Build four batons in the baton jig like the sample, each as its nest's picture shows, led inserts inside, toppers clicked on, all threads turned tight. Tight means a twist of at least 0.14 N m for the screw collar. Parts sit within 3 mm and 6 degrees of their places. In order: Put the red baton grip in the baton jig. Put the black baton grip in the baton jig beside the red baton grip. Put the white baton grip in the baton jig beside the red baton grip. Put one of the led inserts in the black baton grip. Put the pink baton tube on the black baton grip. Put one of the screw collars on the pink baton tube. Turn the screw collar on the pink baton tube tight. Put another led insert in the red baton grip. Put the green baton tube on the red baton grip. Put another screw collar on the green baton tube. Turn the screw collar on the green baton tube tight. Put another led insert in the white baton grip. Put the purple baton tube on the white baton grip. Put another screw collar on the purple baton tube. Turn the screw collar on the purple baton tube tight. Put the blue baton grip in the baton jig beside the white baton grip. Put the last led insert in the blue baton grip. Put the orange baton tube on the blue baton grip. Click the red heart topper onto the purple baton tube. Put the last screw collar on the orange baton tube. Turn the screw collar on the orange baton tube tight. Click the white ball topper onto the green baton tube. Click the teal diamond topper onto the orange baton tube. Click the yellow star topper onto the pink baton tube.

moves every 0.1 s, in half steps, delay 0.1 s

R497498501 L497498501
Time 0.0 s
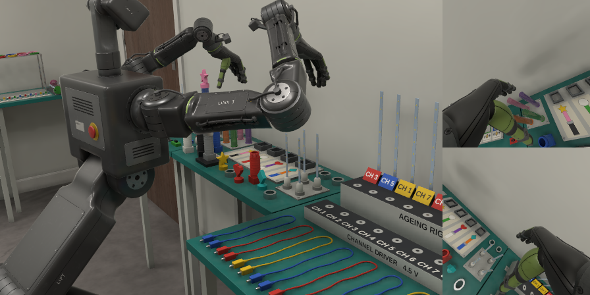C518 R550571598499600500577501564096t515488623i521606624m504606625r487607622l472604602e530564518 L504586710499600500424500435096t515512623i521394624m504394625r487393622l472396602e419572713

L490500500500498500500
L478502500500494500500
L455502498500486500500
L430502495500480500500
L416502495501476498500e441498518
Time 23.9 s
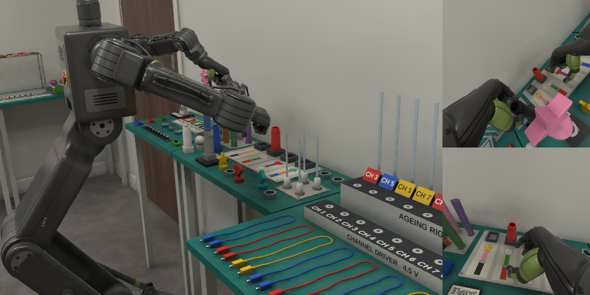C518 R518621663483587547594501533027t515518624i515576625m506543574r490540566l479539560e503575556 L495594697500600500403500476015t515473624i515433625m506455563r490457556l478458551e419556746

L593568506501490498500e560528463
L588580507501490498500e551536462
L576582509501492498500e545538460
L568572511501492498500e538532463
L555554512502494497500
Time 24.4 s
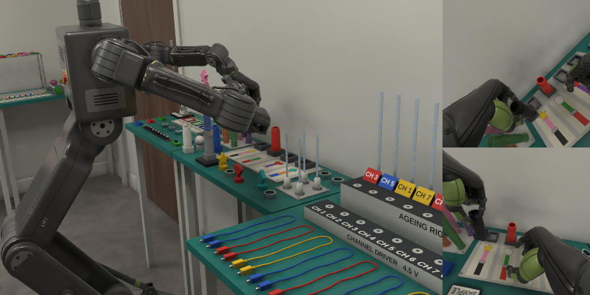C518 R518621663483587547594501533027t515518624i515576625m506543574r490540566l479539560e503574555 L518608698499600500405499469015t515473624i515432625m506455563r490457556l478458551e434563736

L538532512502496497500
L519514508
L505504503
L500500500
hold
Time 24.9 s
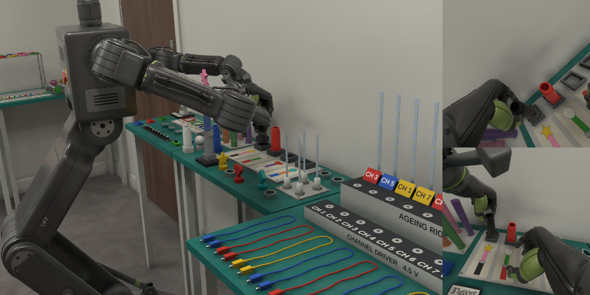C518 R518621663483587547594501533027t515518624i515576625m506543574r490540566l479539560e503575555 L529619701500600501406500465015t515473624i515432625m506455563r490457556l478458551e439567731

hold
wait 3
L497498501
hold
hold
hold
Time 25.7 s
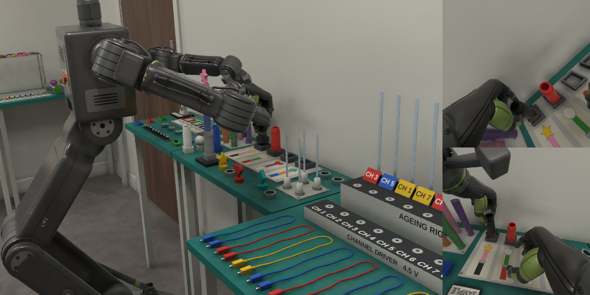C518 R518621663483587547594501533027t515518624i515576625m506543574r490540566l479539560e503575555 L529619701500600501406500465015t515473624i515432625m506455563r490457556l478458551e439567731

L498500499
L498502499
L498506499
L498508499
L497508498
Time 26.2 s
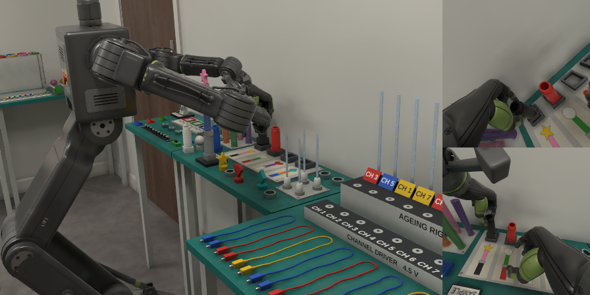C518 R518621663483587547594501533027t515518624i515576625m506543574r490540566l479539560e503575555 L529620701500600501406501465015t515473624i515432625m506455563r490457556l478458551e439568731

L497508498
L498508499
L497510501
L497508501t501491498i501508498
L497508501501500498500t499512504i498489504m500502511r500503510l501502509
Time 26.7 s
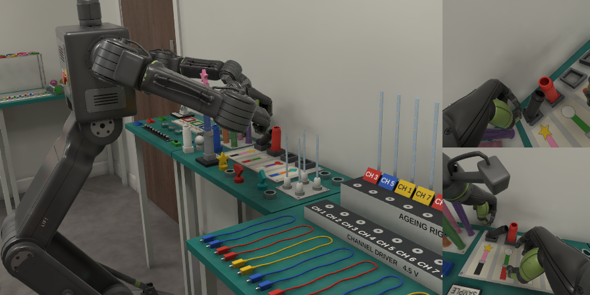C518 R518621663483587547594501533027t515518624i515576625m506543574r490540566l479539560e503575555 L529623701500600501406500465000t516459621i517446622m506455563r490457556l478458551e439569730

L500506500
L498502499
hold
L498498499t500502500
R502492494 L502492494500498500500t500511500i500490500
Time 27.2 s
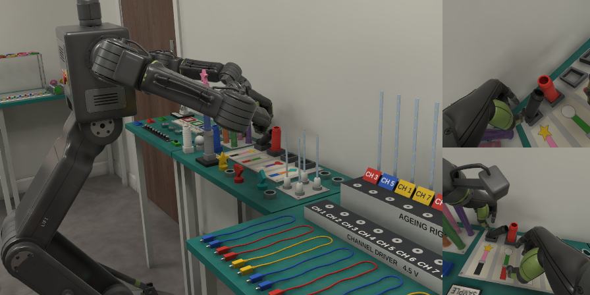C518 R518621663483587547594501533027t515518624i515576625m506543574r490540566l479539560e503575555 L529625701501600502406501465010t515471625i515435626m506457574r490460566l479461560e439570730

R506482485 L507486486500494500500
R514468473 L512480476500488500500
R521456463 L512476469500486500500
R517458465 L509488477500488500500
R512468476 L501508491499488502500
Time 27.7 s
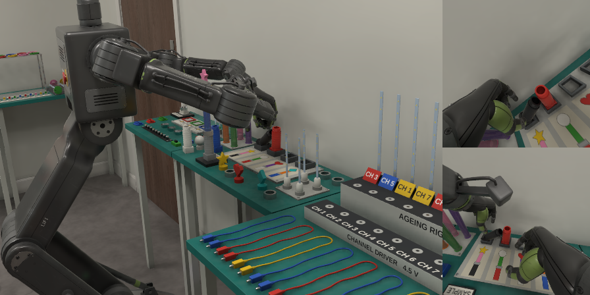C518 R522614657483587547594501533027t515518624i515576625m506543574r490540566l479539560e503570550 L532621696500600501409501457026t515481625i515425626m506457574r490460566l479461560e443570726

R504482488 L498522499499490502500
L501522503500492500500
L501514503500494500500
hold
hold
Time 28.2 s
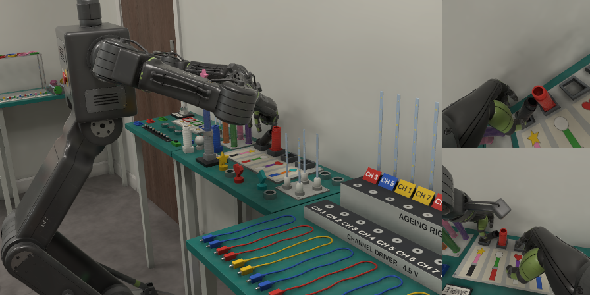C518 R523611655483587547594501533027t515518624i515576625m506543574r490540566l479539560e503568547 L533625696499600501413500450026t515482625i515425626m506457574r490460566l479461560e445572723

L497508498t500498500i500501500
L496520499
L496526499
L498526499
L498524499
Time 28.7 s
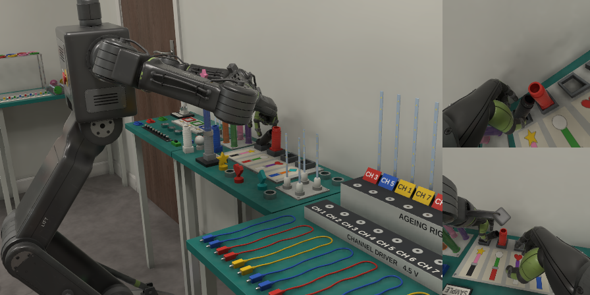C518 R523611655483587547594501533027t515518624i515576625m506543574r490540566l479539560e503568547 L532630696499600501413500450024t515480625i515426626m506457574r490460566l479461560e445574722

L497520501
hold
L497502501
hold
Lt500495500i500505500
L500498500
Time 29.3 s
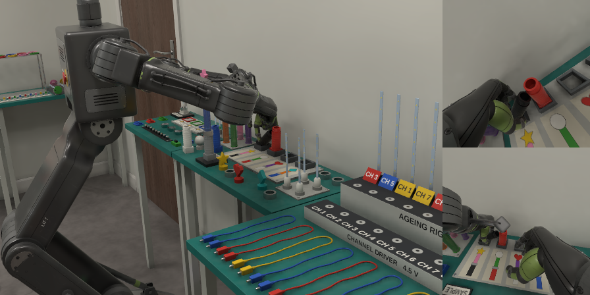C518 R523611655483587547594501533027t515518624i515576625m506543574r490540566l479539560e503568547 L532634696499600501413500451024t515480625i515426626m506457574r490460566l479461560e444576721

Lt500495500i500505500
L498498499t500495500i500505500
Lt500499500i500501500
Lt501492498i501508498m500500499r500500499l500500499
Lt502485495i502516495m500500497r500500497l500500497
Lt502480494i503520494
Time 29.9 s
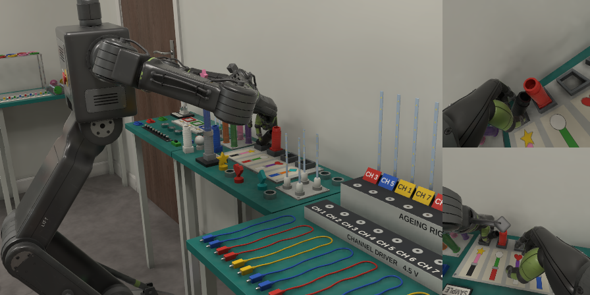C518 R523611655483587547594501533027t515518624i515576625m506543574r490540566l479539560e503568547 L532634696499600501413500450016t515475625i516431626m506457574r490460566l479461560e444576721

Li502519494m500500497r500500497l501500497
Li502519494m500500497r500500497
Lm500500497l501499498
Lm500500497r500500497l500500498
hold
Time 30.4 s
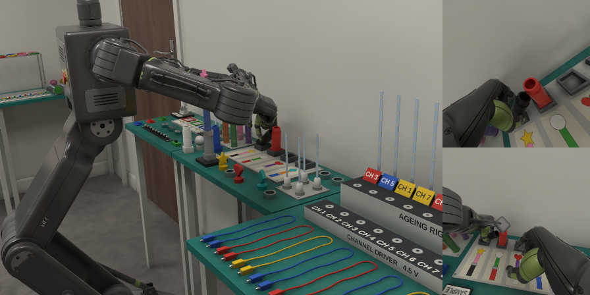C518 R523611655483587547594501533027t515518624i515576625m506543574r490540566l479539560e503568547 L532634696499600501413500450015t515474624i516433625m506457569r490460561l479460555e444576721

Lm500500497r500499497l500500498
hold
L496492502
L497480505m500499498r500499499l500499498e503486507
L495462507498500499500e496478517
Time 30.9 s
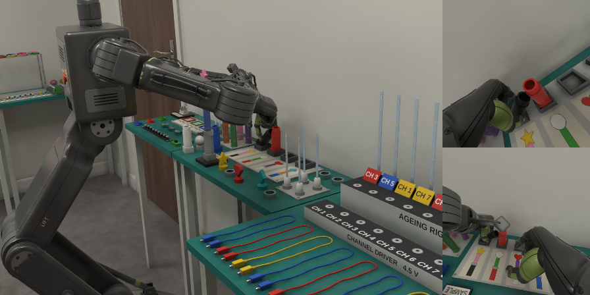C518 R523611655483587547594501533027t515518624i515576625m506543574r490540566l479539560e503568547 L532633696499600501413500451015t515474624i516433625m506457565r490459558l479460553e444576721

L493448507495504497500
L481448496486510493500m500499499r500499499l500499499
L466460479472518488500
L453480455460524484500
L450498436452530481500
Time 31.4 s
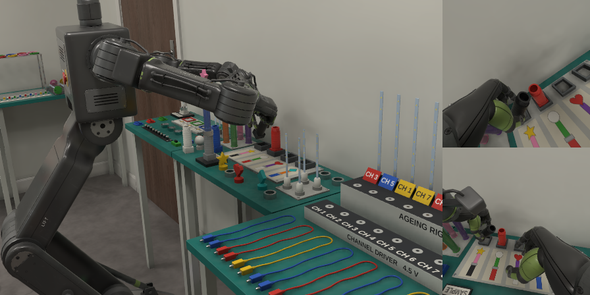C518 R523611655482587547594501533027t515518624i515576625m506543574r490540566l479539560e503568547 L527622693506599486409500459015t515474624i516433625m506455563r490458556l478458551e438572729

L456512423447534482500e440530524
L466524416441534486500e459528510
L478528416444532490500
R501498498 L489530424449530493500e498536479
L496526436457524495500e502550465
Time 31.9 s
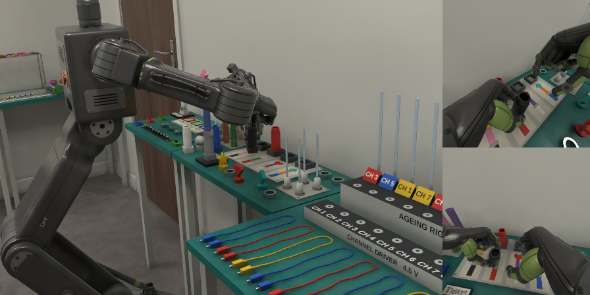C518 R523611655483587547594501533027t515518624i515576625m506543574r490540566l479539560e503568547 L518627672507581442401499487015t515474624i516433625m506455563r490458556l478458551e425580734

R498498499 L498518454469516496500
L496508471480510498500
L497500486
hold
hold
